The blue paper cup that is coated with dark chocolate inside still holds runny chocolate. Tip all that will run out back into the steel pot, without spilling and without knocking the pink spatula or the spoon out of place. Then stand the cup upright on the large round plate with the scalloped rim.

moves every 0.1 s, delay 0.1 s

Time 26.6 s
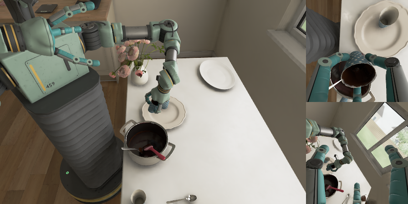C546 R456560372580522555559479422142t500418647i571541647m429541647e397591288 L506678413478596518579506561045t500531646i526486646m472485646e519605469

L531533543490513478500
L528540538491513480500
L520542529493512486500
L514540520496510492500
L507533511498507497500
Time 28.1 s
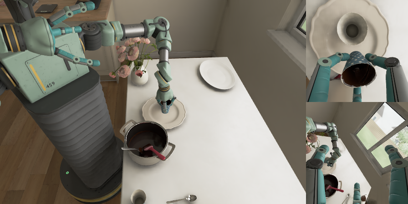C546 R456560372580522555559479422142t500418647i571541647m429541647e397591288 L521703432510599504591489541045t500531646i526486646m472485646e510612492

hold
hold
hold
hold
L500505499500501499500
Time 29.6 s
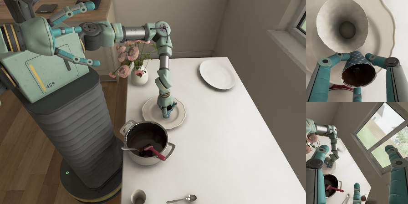C546 R456560372580522555559479422142t500418647i571541647m429541647e397591288 L524714431512599502592488537045t500531646i526486646m472485646e512616488

hold
hold
Li494502499
Lt500498500i497501500m503501500
L498499500t500501500i501500500m499500500
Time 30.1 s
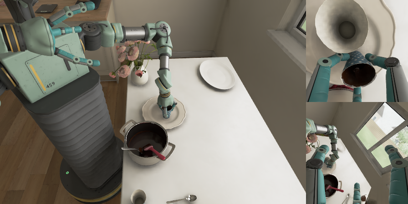C546 R456560372580522555559479422142t500418647i571541647m429541647e397591288 L524714431512599502592488537045t500531646i526486646m472485646e512616488

Lt500502500i501499500m499499500
L498498500t500503500i502499500m498499500
L499497500t500504500i503498500m497498500
L499496500t500509500i508495500m493495500
L498495500t500517501i515490500m486491500
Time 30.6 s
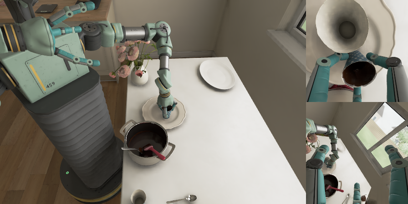C546 R456560372580522555559479422142t500418647i571541647m429541647e397591288 L524714431512599502592488537053t500535646i529484646m469483647e512616488

L497493500t500518501i518489500m484490500
L496487500t500513500
L495481500
L492472500
L488465500t500501500
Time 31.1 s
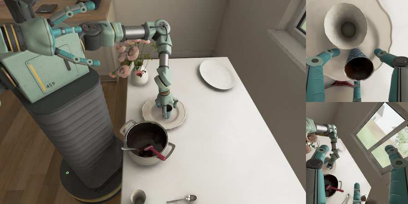C546 R456560372580522555559479422142t500418647i571541647m429541647e397591288 L523710431512599502592488537094t500555646i548473646m452473647e511615490

L484458499
L481455500501499501500
L477454499
L476456499
L477463499
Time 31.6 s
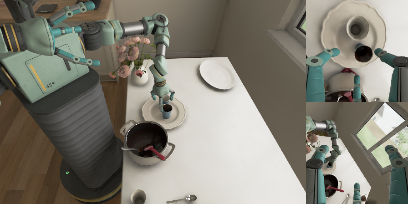C546 R456560372580522555559479422142t500418647i571541647m429541647e397591288 L515692431512599503592488537095t500556646i548472646m452472647e509609495

L482472500
L488484500
hold
hold
L499498499
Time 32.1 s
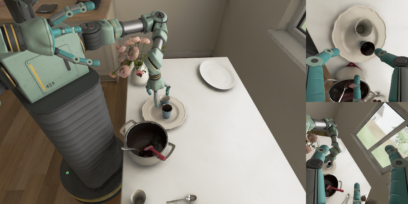C546 R456560372580522555559479422142t500418647i571541647m429541647e397591288 L510683431512599503592488537095t500556646i548472646m452472647e508606497

hold
hold
hold
hold
hold
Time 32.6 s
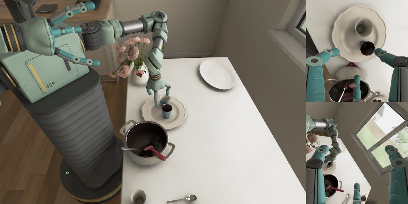C546 R456560372580522555559479422142t500418647i571541647m429541647e397591288 L510683431512599503592488537095t500556646i548472646m452472647e508606497

hold
hold
hold
hold
hold
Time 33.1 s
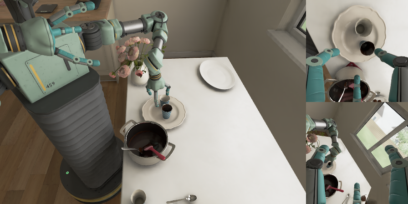C546 R456560372580522555559479422142t500418647i571541647m429541647e397591288 L510683431512599503592488537095t500556646i548472646m452472647e508606497

hold
hold
hold
hold
hold
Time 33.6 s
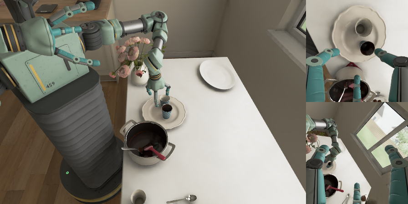C546 R456560372580522555559479422142t500418647i571541647m429541647e397591288 L510683431512599503592488537095t500556646i548472646m452472647e508606497

done
